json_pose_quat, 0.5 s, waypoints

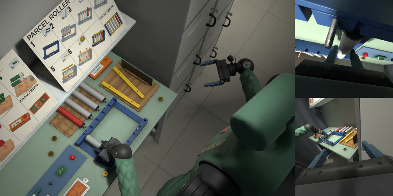R 422 -385 198, 64 75 -19, 76 -65 -2, 110. L 583 212 47, 66 8 -75, -11 99 0, 39. Base. Camera 129 505 1742, 25 -35 -90, -75 -66 5
{"right": {"position": [0.422, -0.385, 0.198], "rotation": [0.271, -0.703, -0.317, -0.576], "gripper": 0.110}, "left": {"position": [0.583, 0.212, 0.047], "rotation": [0.354, -0.052, 0.933, 0.022], "gripper": 0.039}, "base": [0.000, 0.000, 0.000]}

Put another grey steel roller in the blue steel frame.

{"right": {"rotation": [0.271, -0.703, -0.316, -0.576]}, "left": {"position": [0.613, 0.199, 0.093], "rotation": [0.354, -0.052, 0.934, 0.022], "gripper": 0.050}}
